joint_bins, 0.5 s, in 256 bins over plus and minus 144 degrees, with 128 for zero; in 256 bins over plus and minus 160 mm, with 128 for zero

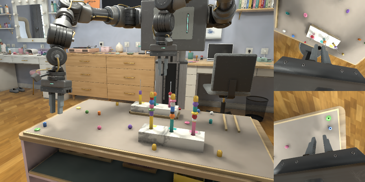R joints 94 39 -127 69 -52 9 -47, 625 -435 80, 13 -2 -99, -14 -99 0, 24. L joints 107 -6 -107 102 -69 13 22, 427 -36 208, 0 1 -100, 7 -100 -1, 12. Torso joints 683. Base. Camera 1315 1 355, -95 -16 -25, -17 99 0

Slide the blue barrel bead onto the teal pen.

124 128 130 117 128 132 120 56 127 124 128 126 128 128 130 22 127 128 128 128
